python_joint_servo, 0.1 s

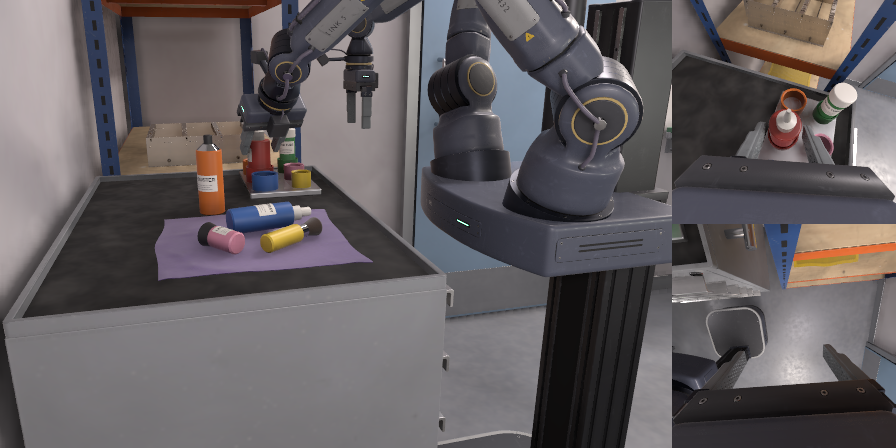R joints -13 -17 -52 123 -34 59 -24, 211 -442 1052, 0 0 -100, 0 -100 0, 110. L joints -28 50 7 90 22 22 -65, 485 -189 1042, 16 -66 -74, -97 -24 1, 53. Torso joints 592. Base. Camera 625 897 1216, -25 -92 -29, -97 26 0
right.servo_j([-0.228, -0.290, -0.914, 2.142, -0.591, 1.023, -0.416])
right.gripper.move(0.110)
left.servo_j([-0.490, 0.880, 0.119, 1.564, 0.380, 0.386, -1.139])
left.gripper.move(0.053)
torso.move(0.592)
base.move(0.000, 0.000, 0.000)

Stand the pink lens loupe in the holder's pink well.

left.servo_j([-0.602, 0.764, -0.039, 1.570, 0.323, 0.561, -0.982])
